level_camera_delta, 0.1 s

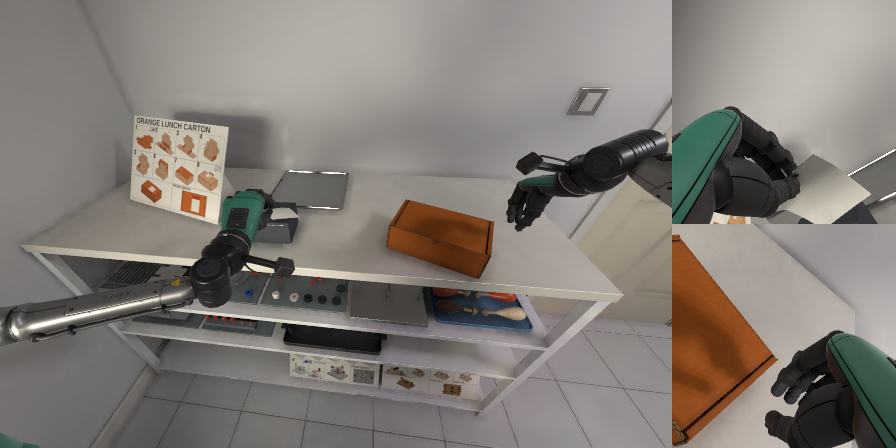R 399 325 434, 0 100 1, 16 -1 99, 13, tips 15 33 124, 21 61 125, 4 62 125, -13 62 122, -28 64 109. L -154 301 454, 6 54 84, -3 84 -54, 0, tips 15 -42 124, 21 -54 125, 4 -53 126, -12 -49 121, -28 -51 109. Base. Head 9 33. Camera 1370, -1 60 80, 100 1 0

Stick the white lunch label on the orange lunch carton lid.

R501501500500500500501t500500500i500500500m500500500r500500500l500500500 L551491502503504499500t501493498i500505498m499503499r500500500l500500500 B500500500
